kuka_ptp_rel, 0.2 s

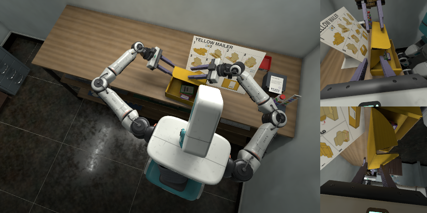R joints 86 20 -75 84 -62 58 -40, 475 132 1022, -9 82 -57, -99 -11 0, 46. L joints 89 71 -90 88 -38 70 -77, 485 250 958, 10 -81 -58, -99 -11 -1, 47. Torso joints 289. Base. Camera -98 35 2035, 29 17 -94, 40 -91 -4

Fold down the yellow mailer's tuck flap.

R: PTP_REL {A1 -0.05, A2 -0.05, A3 0.02, A4 -0.19, A5 0.06, A6 0.07, A7 -0.14}
R: GRIP(46.3)
L: PTP_REL {A1 -1.48, A2 -0.66, A3 0.54, A4 -6.02, A5 1.17, A6 4.26, A7 -4.59}
L: GRIP(7.2)
